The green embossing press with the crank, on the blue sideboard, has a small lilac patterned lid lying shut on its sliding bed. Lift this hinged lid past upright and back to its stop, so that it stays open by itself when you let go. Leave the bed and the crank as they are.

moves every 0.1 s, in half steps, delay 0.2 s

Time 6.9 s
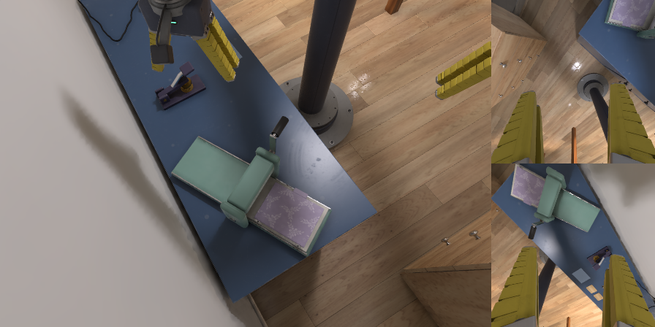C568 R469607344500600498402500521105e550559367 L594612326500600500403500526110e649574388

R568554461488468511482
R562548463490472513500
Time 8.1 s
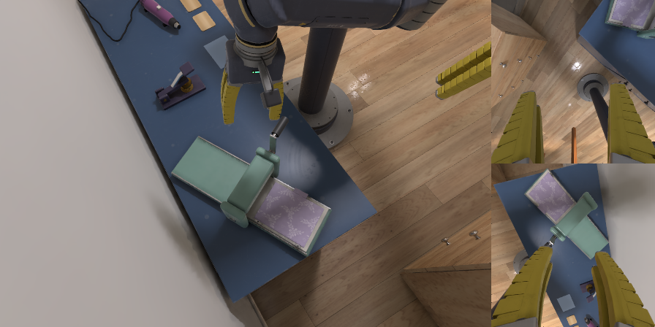C568 R491625330489598483402486487071e570599375 L594612326500600500403500526110e650574388

R516518491498492507500e494558512
R545544473494482515500e516588538
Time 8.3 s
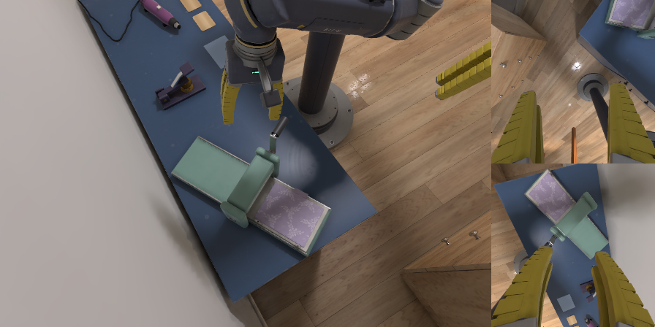C568 R491625330489598483402486487071e568605375 L594612326500600500403500526110e650574388

R549544472494482515500e516586541
R525524486498490507500e500552520
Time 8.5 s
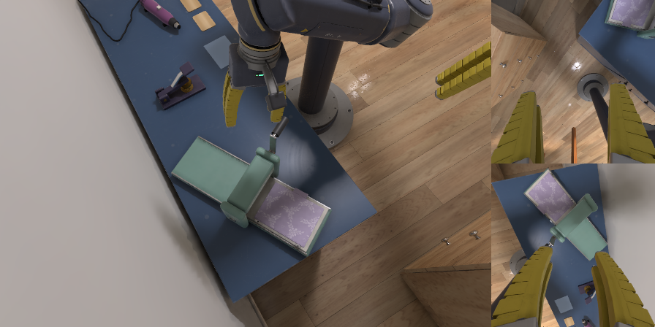C568 R494627329486597481403483483069e567610375 L594612326500600500403500526110e650574388

Re487526502
R514514492498494504486
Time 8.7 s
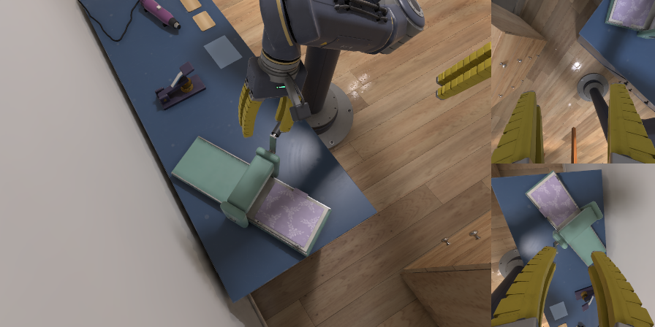C568 R499631326482596478405477477059e569620380 L594612326500600500403500526110e649574388

R540542477495484516500e497580540
R560564467495478526481e483620561
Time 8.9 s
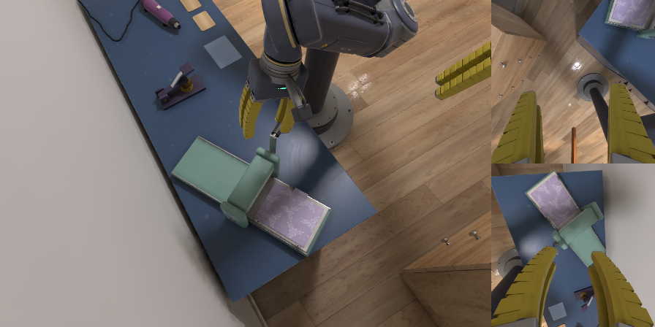C568 R499632326482596478406476477057e567623381 L594612326500600500403500526110e649574388

R560574467497476530500e461630565
R558576471499478528490e452616562
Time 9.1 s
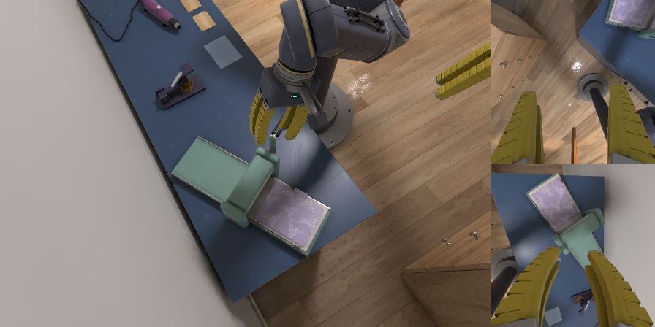C568 R504637323476594475410469470045e567631384 L594612326500600500403500526110e650574388

R556578475500478530500e454596558
R552580476501480532500e458580554
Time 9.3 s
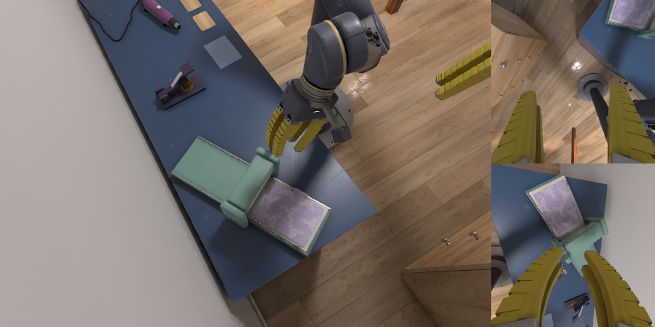C568 R511645319467590472417459463033e564645391 L594612326500600500403500526110e649574388

R545582481504482532500e458566547
R536584488506482531500
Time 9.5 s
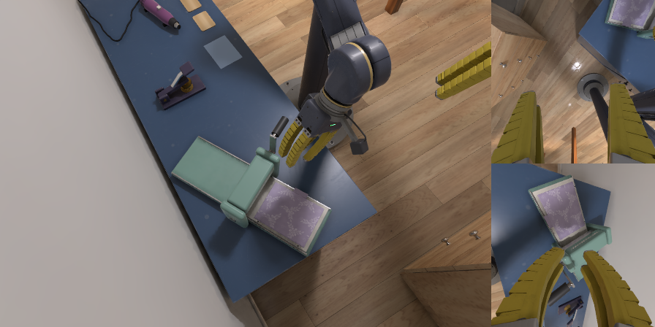C568 R517654317459586470425449457032e559655398 L594612326500600500403500526110e649574388

R526586495509484531500
R516580501510486530500
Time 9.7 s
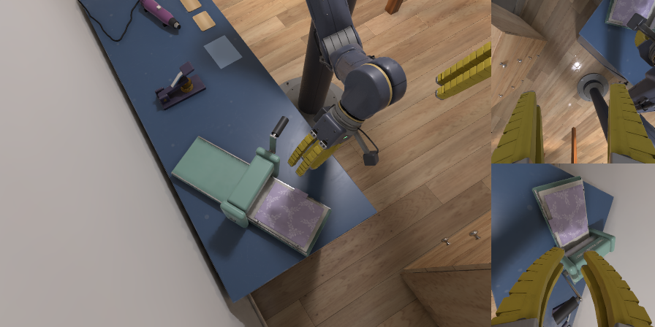C568 R522662315450581469435442451032e554662403 L594612326500600500403500526110e650574388

R506572505511486527500
R500558510510490523500
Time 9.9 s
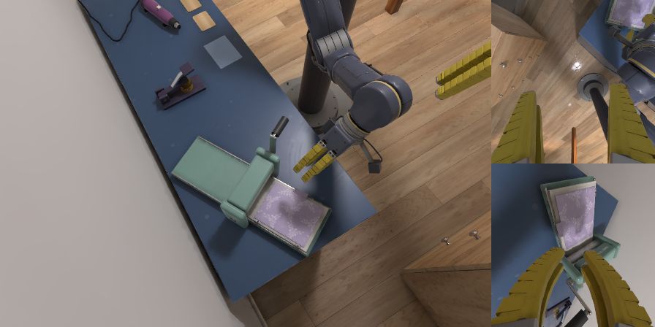C568 R524672315443576470445437446032e550668407 L594612326500600500403500526110e649574388

R496544511508492517500
R495524506504496509500
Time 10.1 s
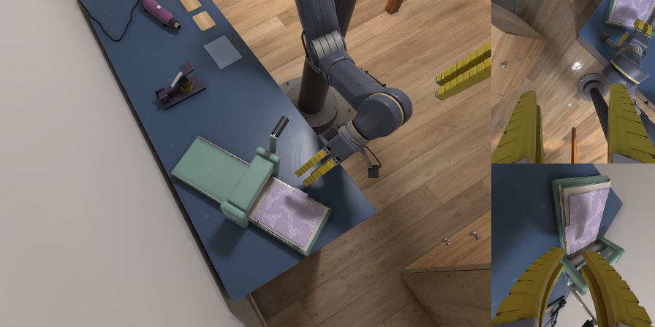C568 R525679316437571470454434440032e546671410 L594612326500600500403500526110e649574388

R498512504502498503500
R500502500
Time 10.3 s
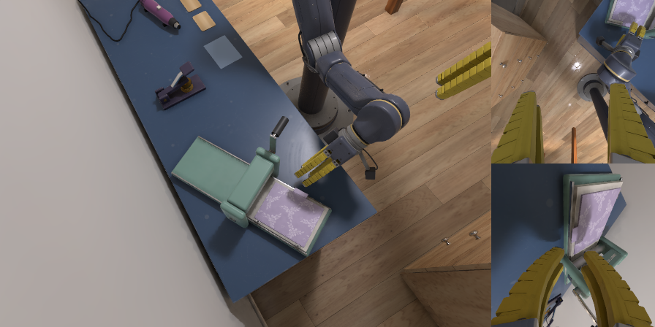C568 R524683317433568470459433438032e544674412 L594612326500600500403500526110e650574388

hold
R499500498500500500500
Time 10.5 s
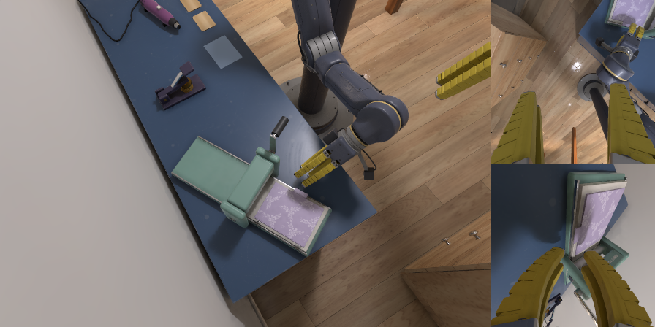C568 R524684317433568470460433437032e543674412 L594612326500600500403500526110e650574388

R500500500
hold
R498506494
R492516483
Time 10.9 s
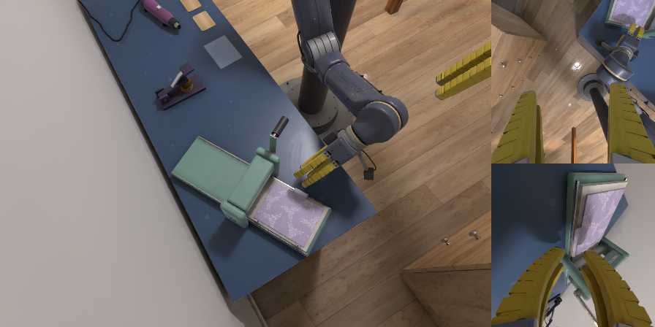C568 R524684317433568470460433437032e543674412 L594612326500600500403500526110e650574388

R489524476
R486526475
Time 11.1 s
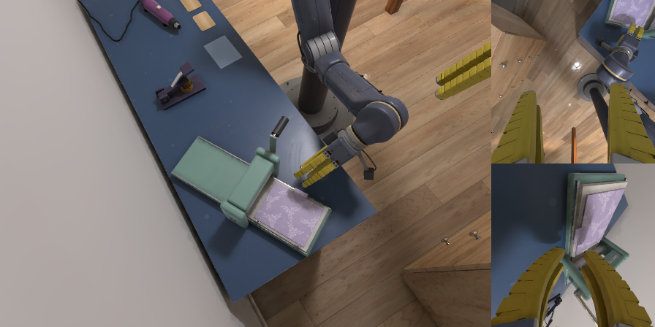C568 R524684316433568470460433437032e543674412 L594612326500600500403500526110e650574388

R487524477
R488518481
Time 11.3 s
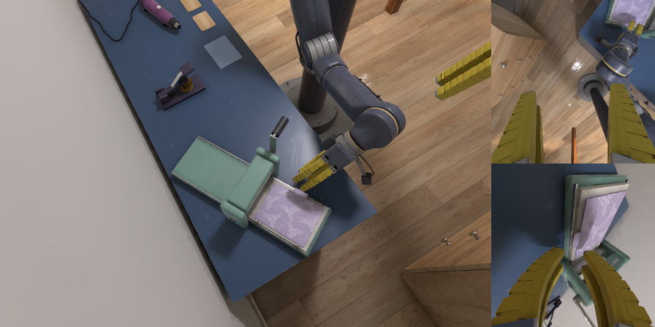C568 R523687314433568470460433437032e541674410 L594612326500600500403500526110e650574388

R491510484
R494502489
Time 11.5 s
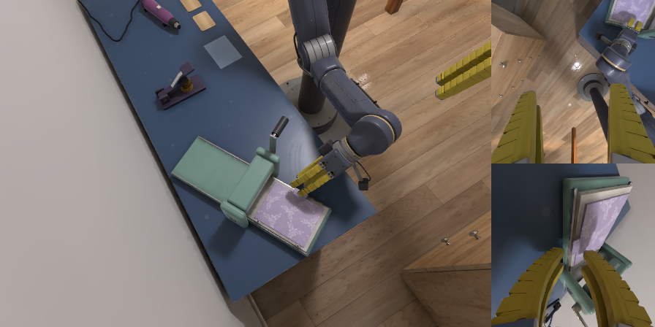C568 R521689311433568471460433437032e539673409 L594612326500600500403500526110e650574388

R496496491e488498491
R495492494
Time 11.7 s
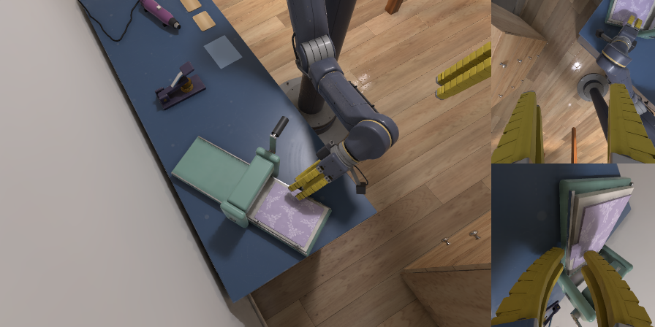C568 R520691310433568470460433437032e538673407 L594612326500600500403500526110e650574388

R494488492
R494484492
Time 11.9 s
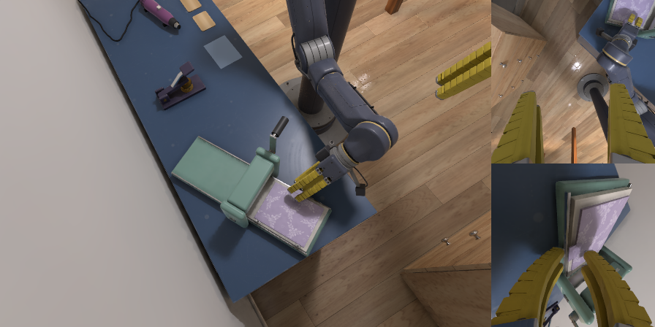C568 R520690309433568470460433437032e537672406 L594612326500600500403500526110e650574388

R490480487
R489476486
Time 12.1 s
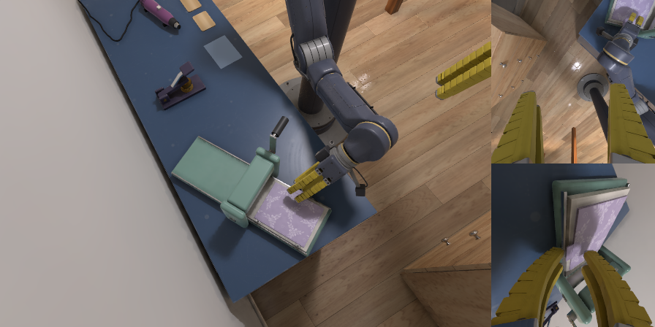C568 R519690308433568470460434437034e537672406 L594612326500600500403500526110e650574388

R492470486502500499500
R491458484505500496500
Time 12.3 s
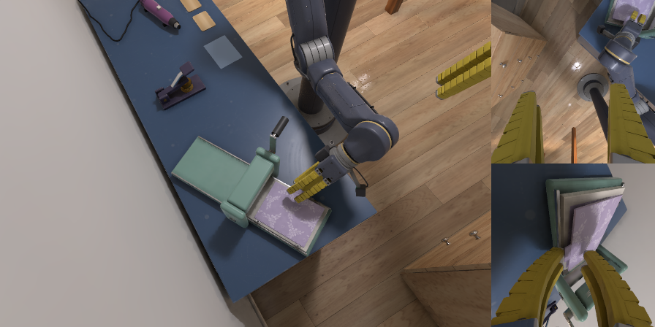C568 R519687307433568470460433437032e537671405 L594612326500600500403500526110e650574388

R486448478508500494507
R481440469510500493500
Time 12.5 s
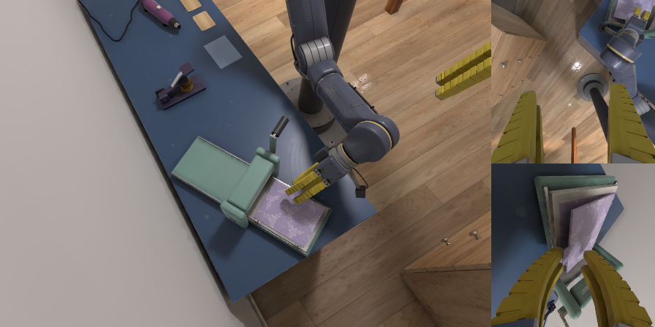C568 R518684306433569471460434437033e537670403 L594612326500600500403500526110e649574388

R476440458512500493500
R471442449512500493500
